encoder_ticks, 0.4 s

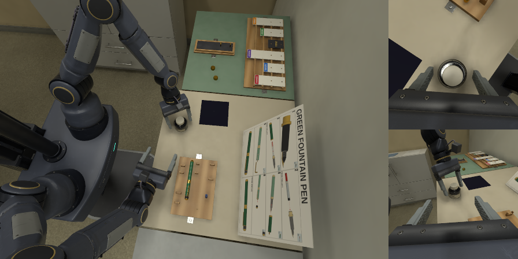R joints 7 47 8 123 91 46 8, 393 35 137, 14 94 -31, 99 -15 0, 90. L joints 2 35 -17 119 37 20 69, 420 218 43, 19 -32 -93, -86 -51 0, 84. Torso joints 528. Base. Camera 575 -185 895, -9 40 -91, 99 14 -4
2122,2585,2134,3452,3080,2570,2144,90,2073,2444,1853,3406,2472,2274,2831,84,528,0,0,2048

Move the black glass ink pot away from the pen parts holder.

2123,2588,2134,3451,3080,2570,2142,90,2463,2496,2131,3404,2721,2327,2392,84,529,0,0,2048
